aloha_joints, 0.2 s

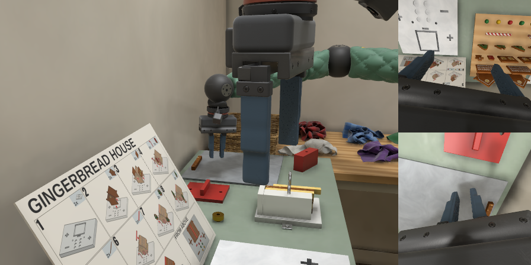R joints 94 29 -99 86 -87 81 -68, 877 -64 89, 3 2 -100, 82 57 4, 22. L joints 29 105 -12 114 109 -100 21, 519 631 347, 0 0 -100, 0 100 0, 110. Torso joints 622. Base. Camera 436 968 453, 42 -87 -25, -90 -43 -2
[0.504, 1.832, -0.217, 1.995, 1.905, -1.738, 0.362, 1.00, 1.638, 0.501, -1.723, 1.507, -1.525, 1.412, -1.180, 0.20, 0.622, 0.000, 0.000, 0.000]

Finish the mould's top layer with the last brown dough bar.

[0.505, 1.832, -0.218, 1.996, 1.906, -1.738, 0.362, 1.00, 1.623, 0.463, -1.721, 1.362, -1.531, 1.408, -1.138, 0.20, 0.622, 0.000, 0.000, 0.000]
